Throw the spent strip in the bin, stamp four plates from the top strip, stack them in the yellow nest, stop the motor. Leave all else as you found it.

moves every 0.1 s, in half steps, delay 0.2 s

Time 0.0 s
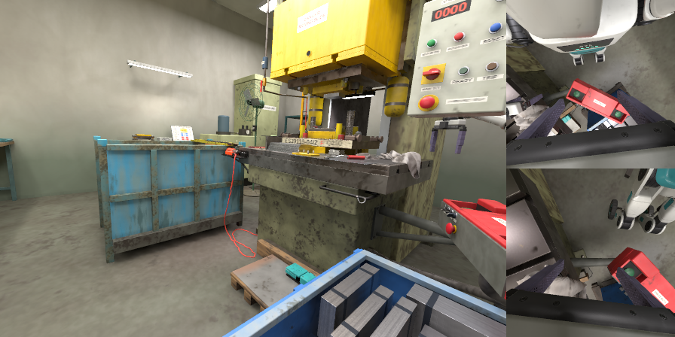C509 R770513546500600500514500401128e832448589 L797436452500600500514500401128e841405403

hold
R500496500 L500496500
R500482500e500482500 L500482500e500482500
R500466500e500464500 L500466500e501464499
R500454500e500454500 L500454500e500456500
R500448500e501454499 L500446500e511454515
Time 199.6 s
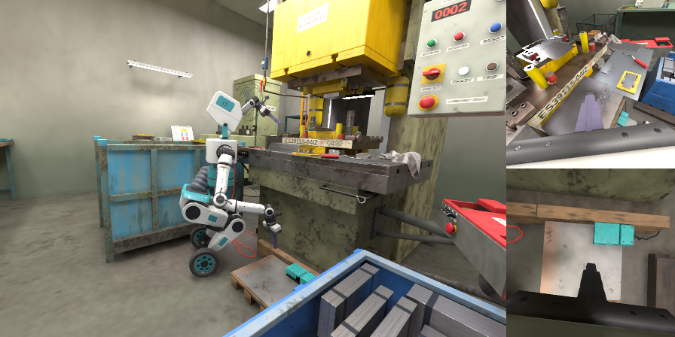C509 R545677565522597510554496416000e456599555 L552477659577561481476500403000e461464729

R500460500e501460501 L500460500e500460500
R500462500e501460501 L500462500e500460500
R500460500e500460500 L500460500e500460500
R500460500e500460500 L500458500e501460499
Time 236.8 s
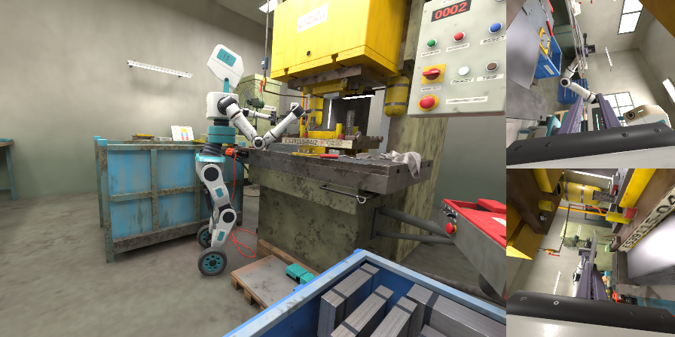C509 R562463642491500600500600500002e512512586 L539461706480500402500400500036e478448769

R444494486503466500500e506488471
R448494484503468500500e506486473
R460494488501476501500e504490480
R471494491501484501500e499494487
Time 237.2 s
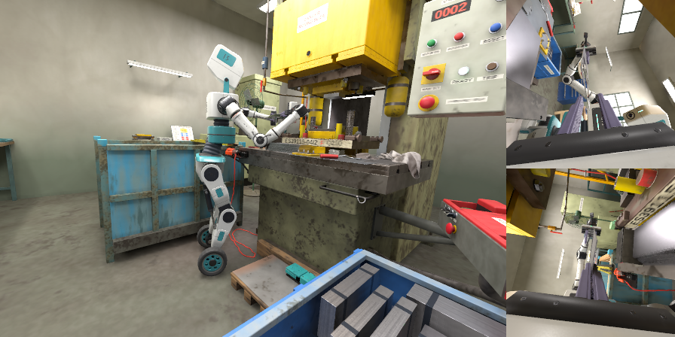C509 R549463639466501594501600499002e514509579 L539461706480500402500400500036e478448769

R483496496503492500500e497500494
hold
R500498500504500502500
hold
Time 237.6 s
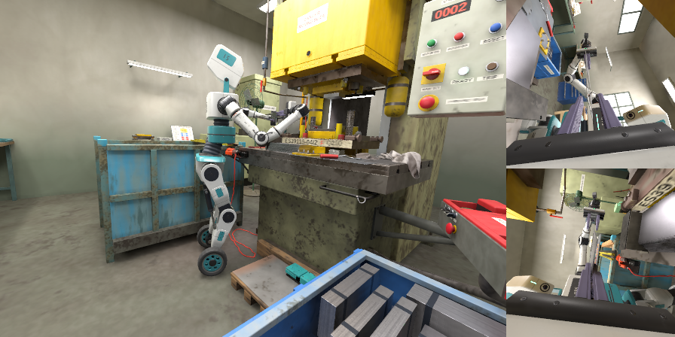C509 R543462637453502588501600499002e515506575 L539461706480500402500400500036e478448769

R500498500504500502500
hold
hold
hold
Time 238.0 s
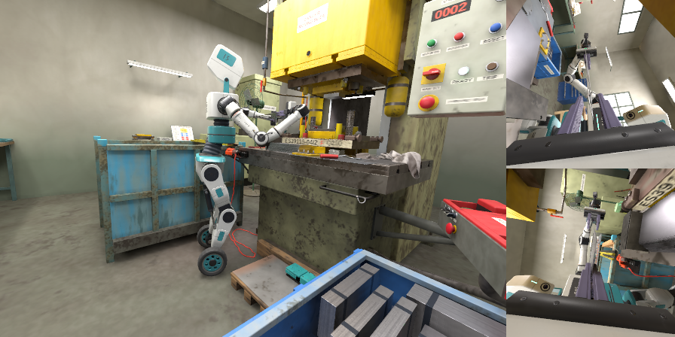C509 R543462637453501588501600499002e514507575 L539461706480500402500400500036e478448769

hold
hold
hold
R500498500504500502500
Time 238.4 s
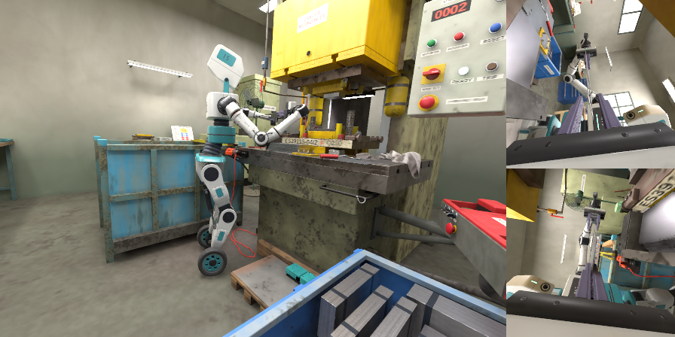C509 R543462637453501588500600500002e514507575 L539461706480500402500400500036e478448769

hold
hold
hold
hold
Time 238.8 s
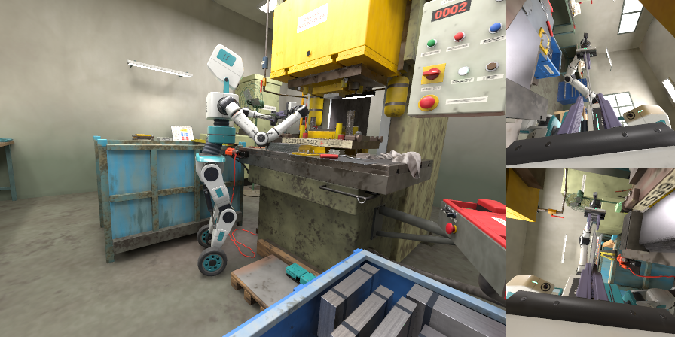C509 R543462637453500588500600500002e514507575 L539461706480500402500400500036e478448769

hold
hold
hold
hold
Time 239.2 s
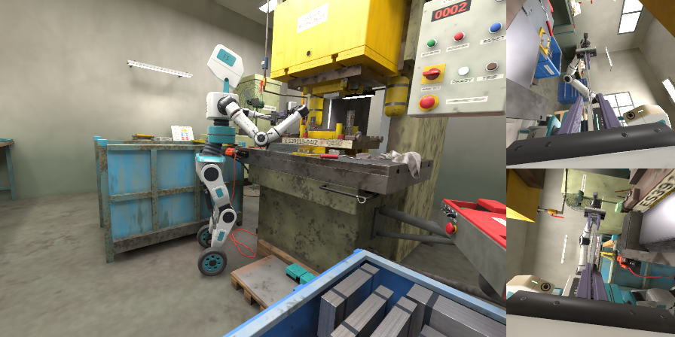C509 R543462637453500588500600500002e514507575 L539461706480500402500400500036e478448769

hold
hold
hold
hold
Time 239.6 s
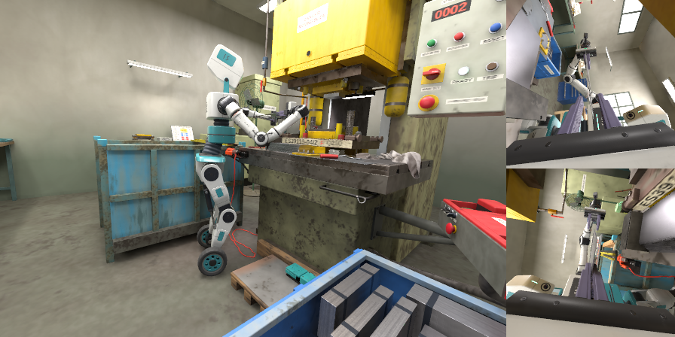C509 R543462637453500588500600500002e514507575 L539461706480500402500400500036e478448769

hold
hold
L494500478
L491500457500500500497e491490505
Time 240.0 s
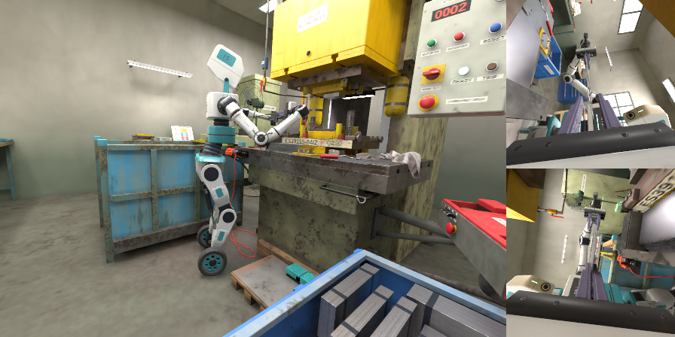C509 R543462637453500588500600500002e514507575 L539461706480500402500400500036e478448769

L488500441e497486503
L485500433e494484503
L485502430500500500500
R499496501 L487500434500500500495
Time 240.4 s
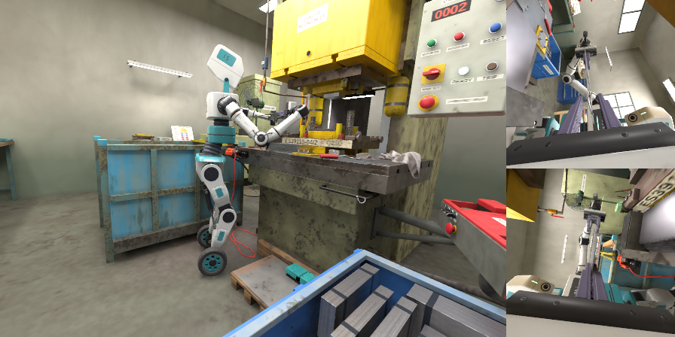C509 R543462637453500588500600500002e514507575 L537461698479500402500400500036e477447770

L489500446
L491500463
L495500480
hold
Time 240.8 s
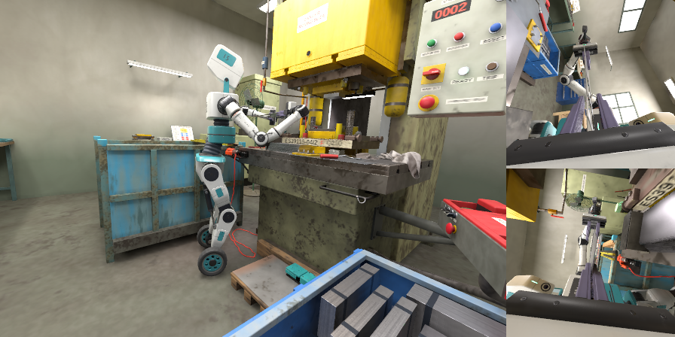C509 R543462637453500588500600500002e514507575 L534461684479500402500400500030e477445769

hold
L499500501500500500470
hold
hold
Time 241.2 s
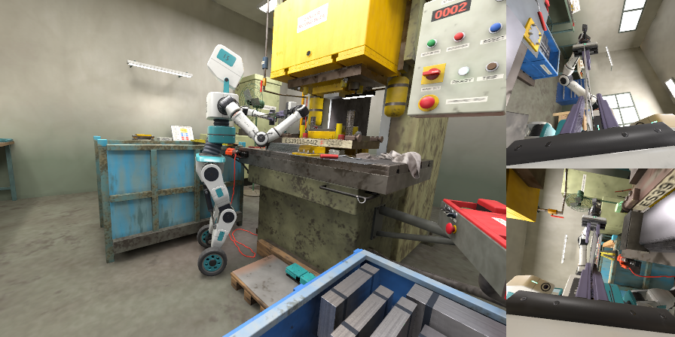C509 R543462637453500588500600500002e514507575 L533461682479500402500400500030e477445769

hold
hold
hold
hold
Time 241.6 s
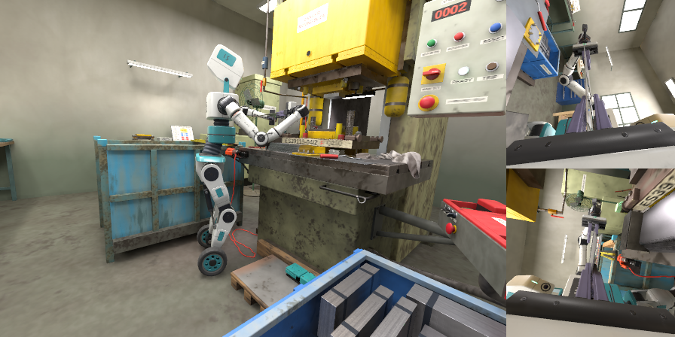C509 R543462637453500588500600500002e514507576 L533461682479500402500400500005e477445769

L500498500
hold
hold
hold
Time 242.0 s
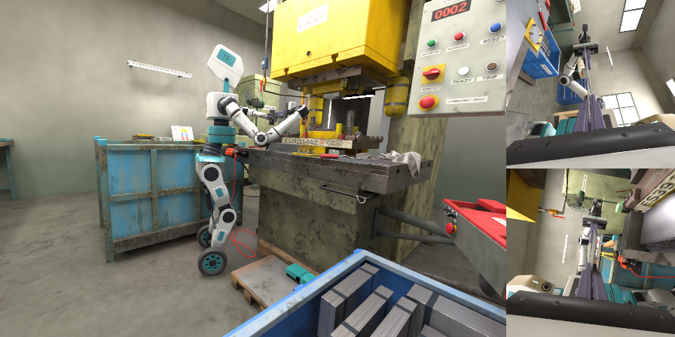C509 R543462637453499588500600501002e514507576 L533462682479501402500400499002e477445769

hold
hold
hold
hold
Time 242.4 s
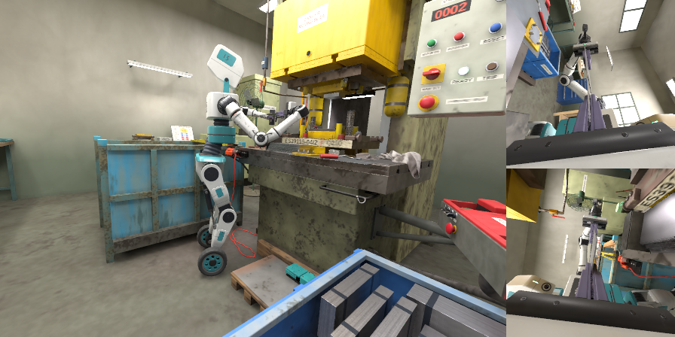C509 R543462637453499588500600501002e514507576 L533462682479501402500400499002e477445769

L499498499
hold
hold
hold
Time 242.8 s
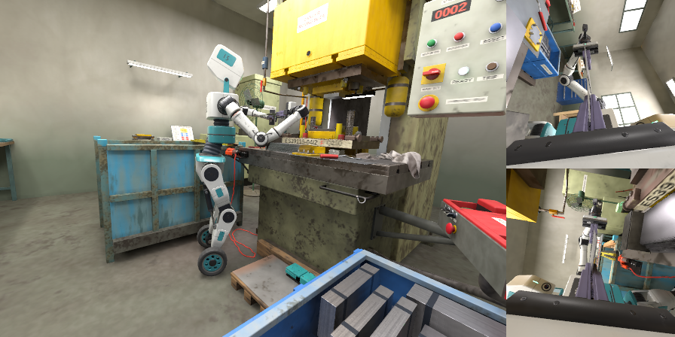C509 R543462637453499588500600501002e514507576 L533462682479501402500400499002e477445769

L500498500
hold
hold
R500500500499500499528
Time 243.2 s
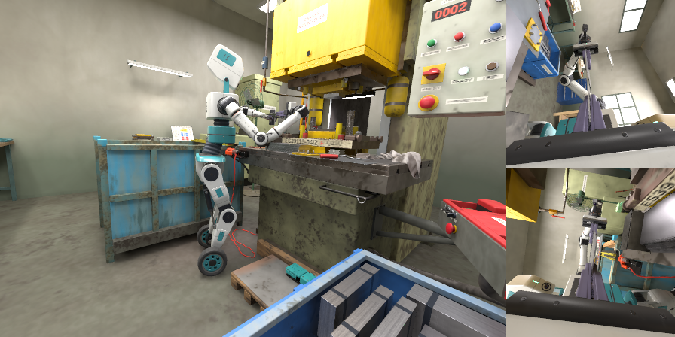C509 R543462637453499588500600501002e514507576 L533461682479501402500400499002e477445769

hold
hold
hold
hold
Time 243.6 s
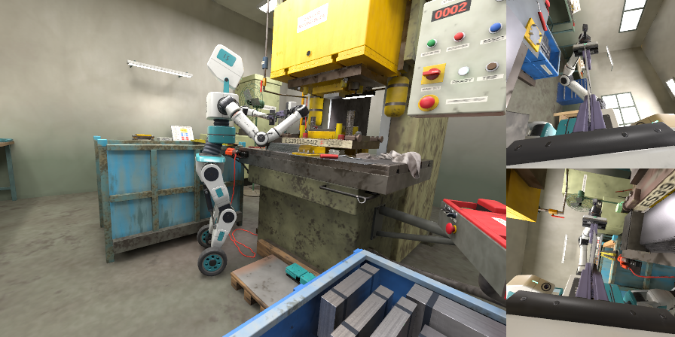C509 R543462637453500588500600501002e514507576 L533462682479501402500400499002e477445769

hold
hold
hold
R500500497
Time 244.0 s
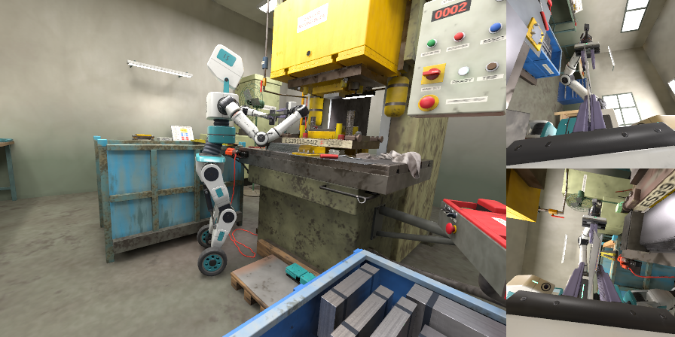C509 R543462637453500588500600501030e514507576 L533462682479502402501400498002e477444769

R510498481e503486473
R524498457499500499500e506468444
R536498438496506493500e505456428
R543498434495512488497e500452425
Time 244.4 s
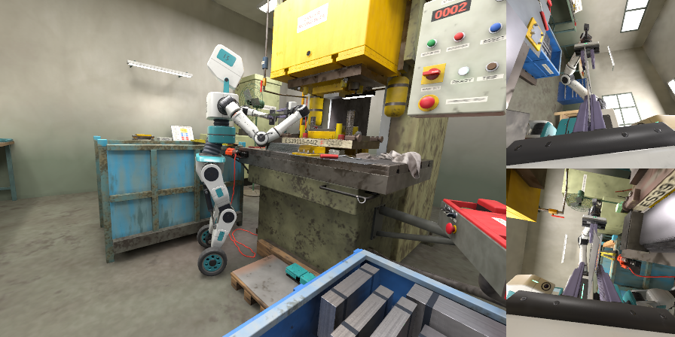C509 R544462636453500588500600500030e515506573 L533462682479502402500400498002e477444769

R540498448494520481500e492460432
R534500466493524477500e482472441
R530500476494526476500e480482454
R530500476494526476500
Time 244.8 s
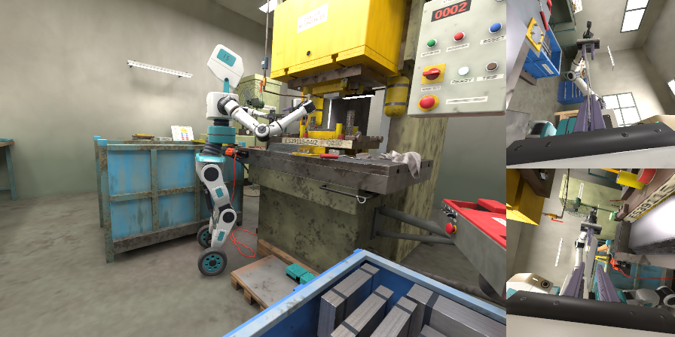C509 R552461623461507592509600497027e515496558 L533462682479502402500400498002e477445769

R531500475493526477500
R531498475493524477496
R531498475494524476500
R531498475494526476500 L500496500
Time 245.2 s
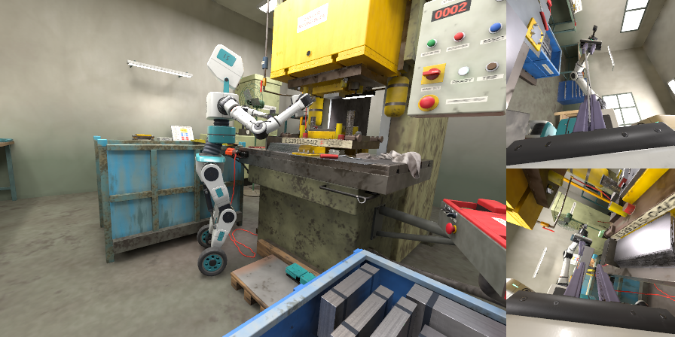C509 R559461618482517597525596488027e510493549 L533462682479502402500400498002e477444769

R533498473494526476500 L510494493497492500500
R533498473494526476500 L523492487499482499500
R533498473493524477500 L535488482501474499500
R534498472491522475497 L542486478504470499500
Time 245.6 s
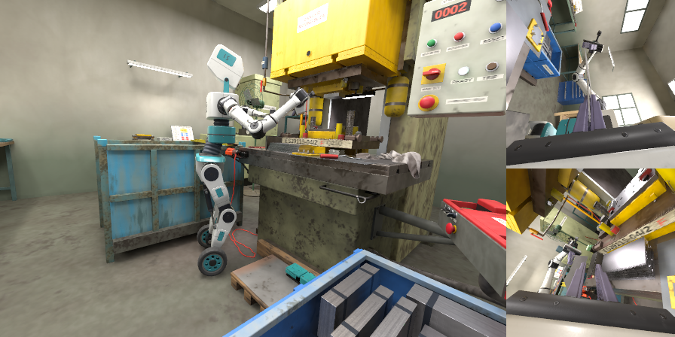C509 R566461612504523597539589477023e505493544 L534461681482502402501400498002e477444770

R540498472487520474500 L544486477504468499500
R544500474484518474500 L545486478503468497500e483482508
R548500476482514474500 L546488480503468497500e487482504
R551502476480512475500 L549488480503466497500e491486502
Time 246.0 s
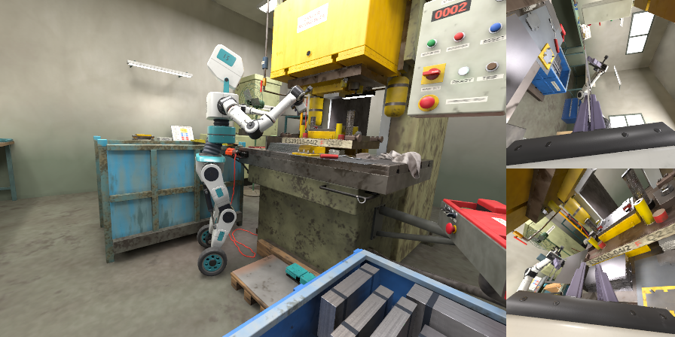C509 R574461606525527593550578464023e502493541 L543460676505508400502400492002e472440772

R552502477477510475500 L549488480503466497500
R554502479476508476500 L548490481503468497500
R552504483476508476500 L548494481502468496500
R552504486476508476500 L549496483500468497500
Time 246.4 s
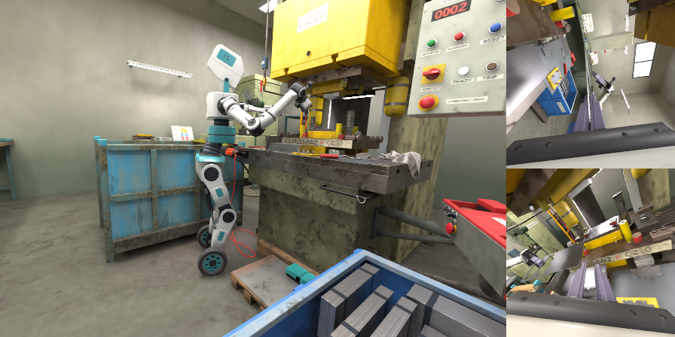C509 R585461601539535585560561448020e504489540 L554458672532513406504401487002e469435773

R547506495473508476500e518488508 L548496484499468496500
R544508507473508479491 L549498486500468494500
R540514523471508480500 L550502484497468494500
R536518535470506481487 L552504486497468494500
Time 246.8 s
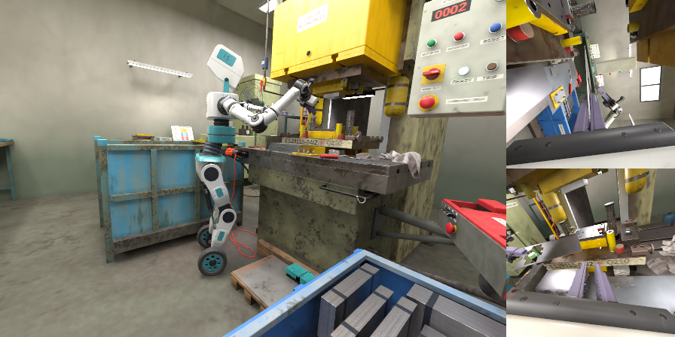C509 R596462598550542576566538435020e508485541 L565457668556516418507401486002e471434771

R531520547471504483500 L552508489497468494500
R527520554473504484495 L553506490498468491500
R520516546477504489500 L553510490495468491500
R512512535483504493500 L551512491495468491500
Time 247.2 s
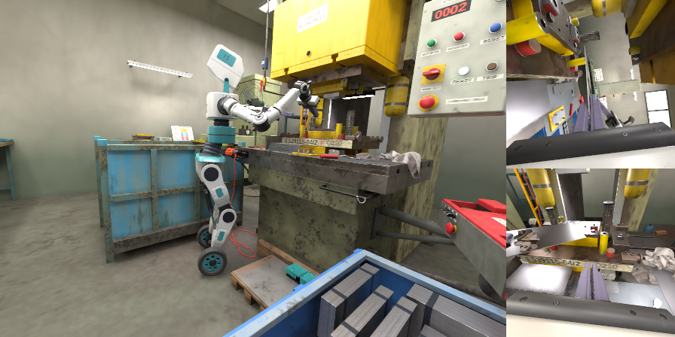C509 R604466605559550563567513427004e512483544 L577459665576515436509401487002e479442767

R506506519492502497500 L551512491495468491500
R501502507497500497500 L550510490495468491500
L551512491495468491500
L550514493495468491500
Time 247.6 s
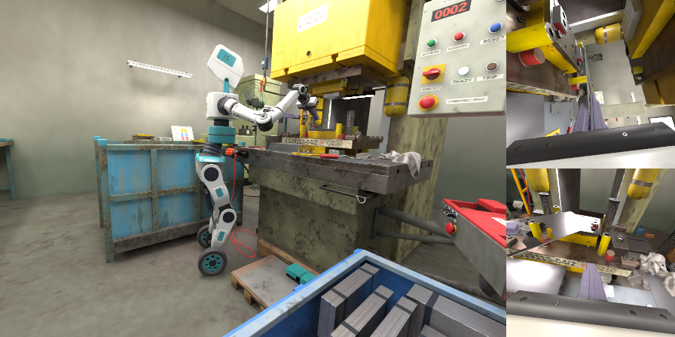C509 R608469613563555555566499424000e516482548 L588463664590510459508401492002e490455757

L547514493496468490500
L546514491496468490500
L546514491498470491500
L544514492498470491500
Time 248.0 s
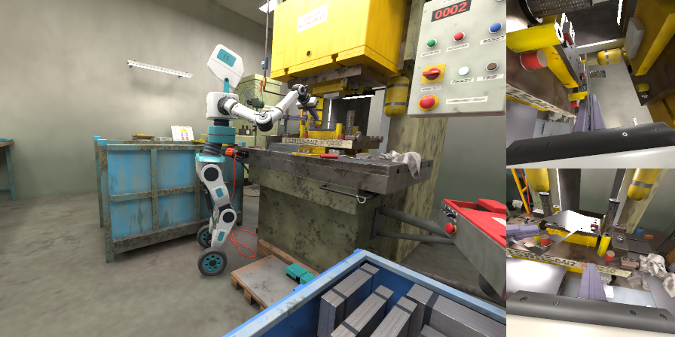C509 R608469613564554554566498425000e516482548 L600466662599506484505400498002e499463740

L534508493498476491500
L522506494500484494500
L511498498502492496500
hold
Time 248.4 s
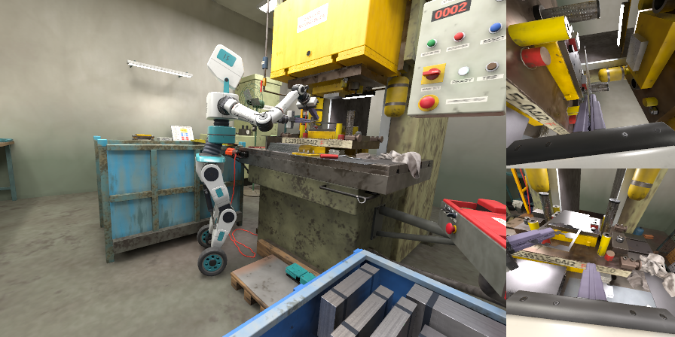C509 R608469613564554554566499425000e516482548 L609470661600502507502400501002e504468721

L500496500
L500496500502500493500
hold
L499496499503500495500
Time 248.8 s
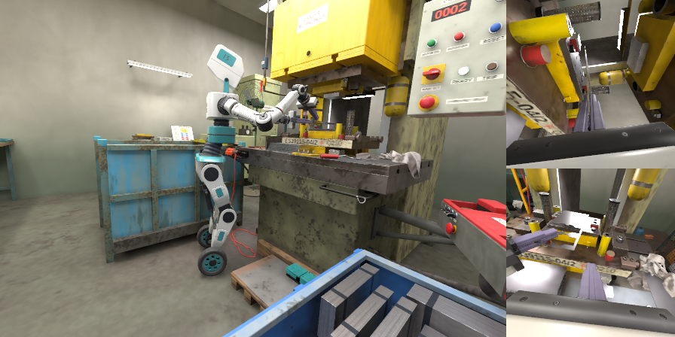C509 R608469613564554555566499425000e516482548 L611471661599502511502400502002e504468717

hold
hold
hold
hold
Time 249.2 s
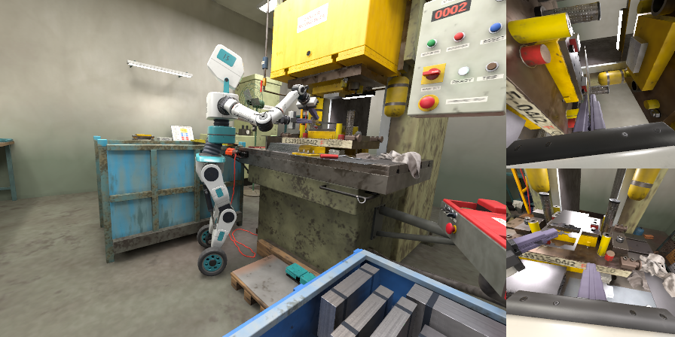C509 R608469613564554555566499425000e516482548 L611471660599500511500400501002e504469717

hold
L499496501503500495500
hold
hold
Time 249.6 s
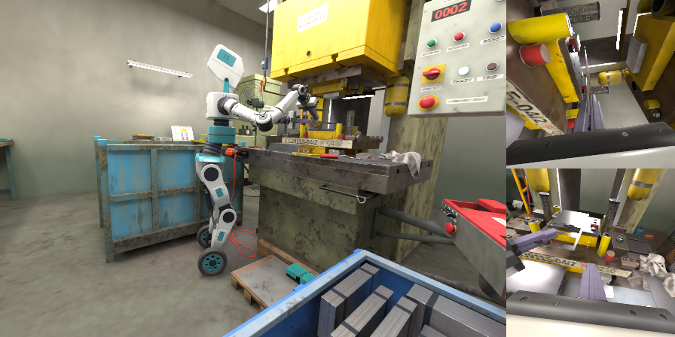C509 R608469613564554555566499425000e516482548 L611471660599501511500400501002e504469717

hold
L519512512503500497500
L537526523504500499500
L540534529504500499500
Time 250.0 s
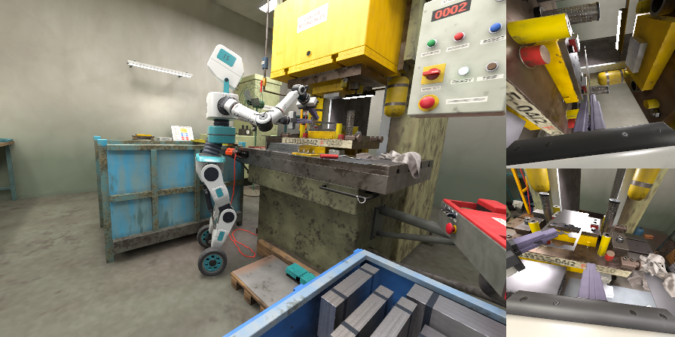C509 R608469613564554555566499425000e516482548 L611471661599500511500400501002e504469717

L531530523504500499500
L520526517
L512522508
L509514498502498496500
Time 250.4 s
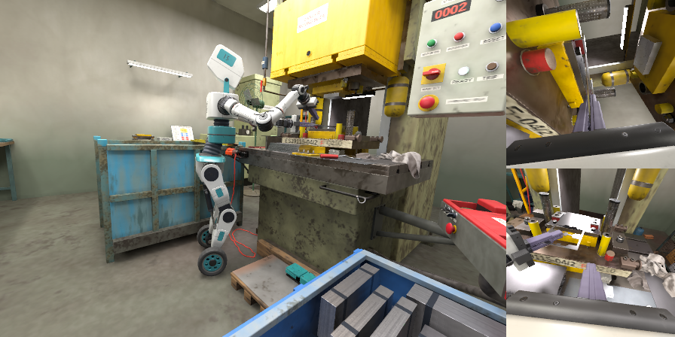C509 R608469613564554555566499425000e516482548 L619478666599502510502400499002e504471717

L508506490500498494500
L508504485496500496500
L508502488496502496500
L504498499
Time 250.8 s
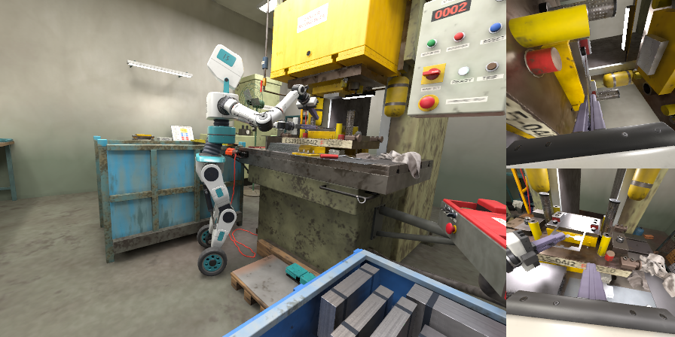C509 R608469613564554555566499425000e516482548 L621481666599500512500400498002e503473713

L501498507
L504498513
L511496515
L515496514499500496500
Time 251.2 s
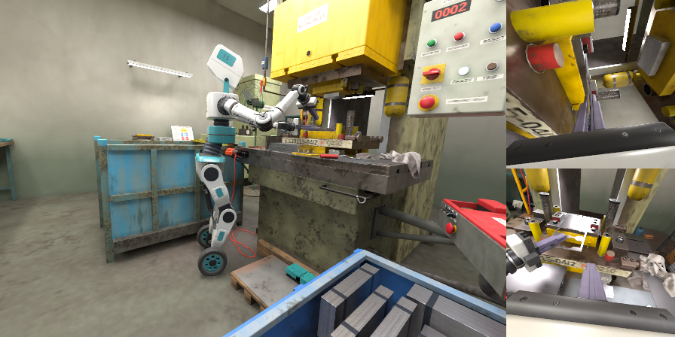C509 R608469613564554555566499425000e516482548 L622482666599500512500400500002e503473712

L512498511
L511498512
hold
hold
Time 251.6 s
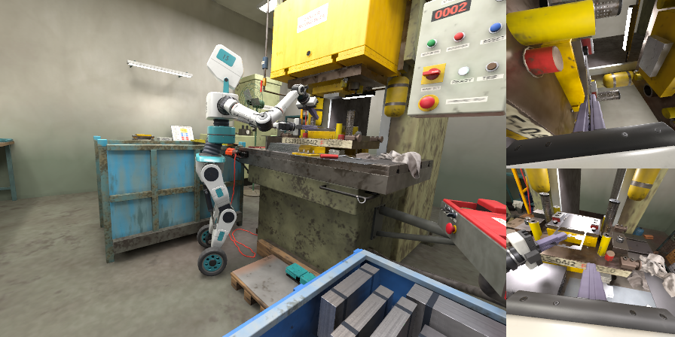C509 R607469613564554555566499425000e516482548 L623482667599500511500400501002e503473712

hold
hold
Re504508510
Re510524529
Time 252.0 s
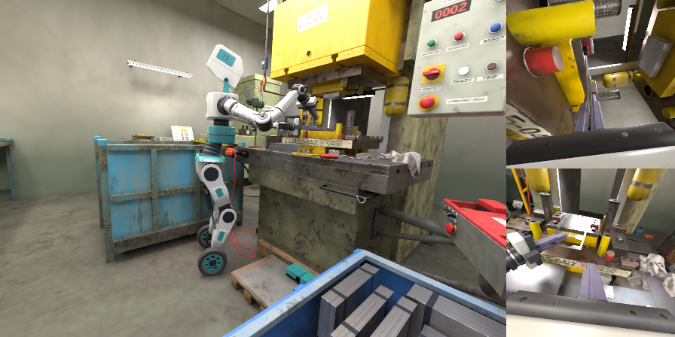C509 R607469613564554555566499425000e516482548 L623482667599500511500400501002e503473713

Re515532543
Re517534552
Re517530555
R503502500e517526558
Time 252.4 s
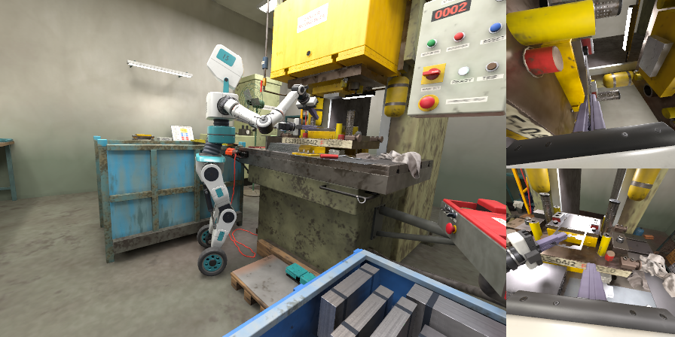C509 R607469613564554555566499425000e518487554 L623482667599500511500400501002e503473713

Re512518543
hold
hold
hold
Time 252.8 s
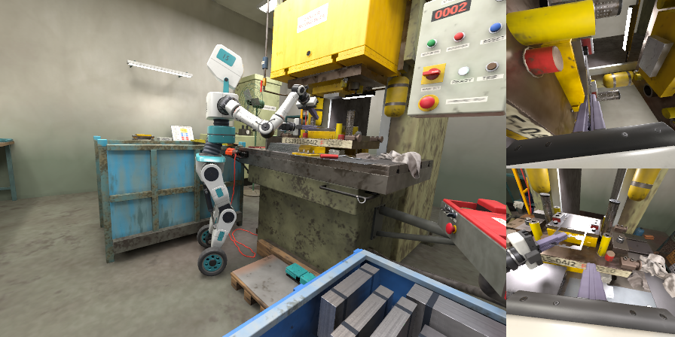C509 R607469613564554555566499425000e521492565 L623482667599500511500400501002e503473712

hold
hold
hold
hold
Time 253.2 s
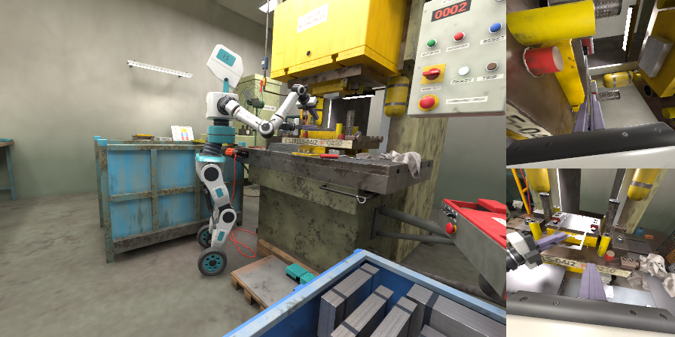C509 R607469613564554555566499425000e521492565 L623482667599500511500400501002e503473713

L503502500502500496500
hold
hold
hold
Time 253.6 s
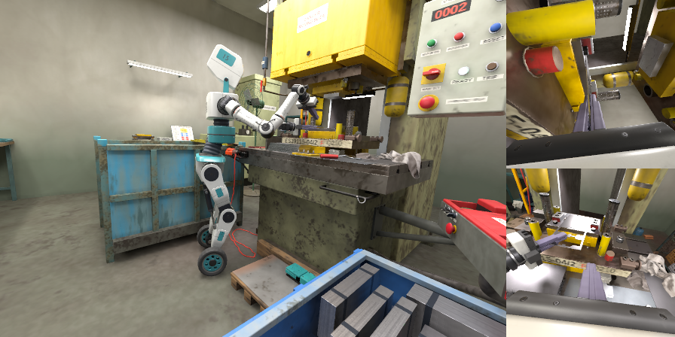C509 R607469613564554555566499425000e521492565 L623482667599500511499400500002e503473713

L500500500502500496500
hold
hold
hold
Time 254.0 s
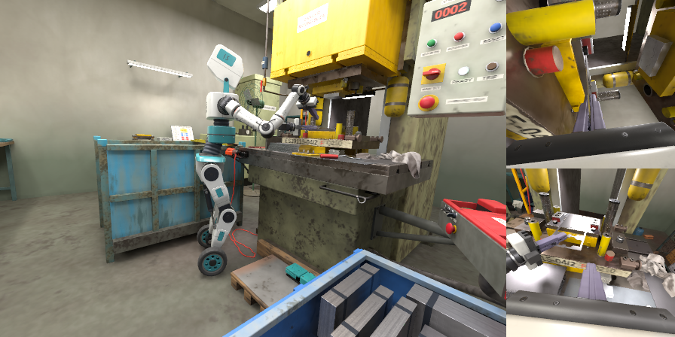C509 R608469613564554555566499425000e521492565 L623482667599499511499400499002e503474712

hold
L500500500499500501528
hold
hold
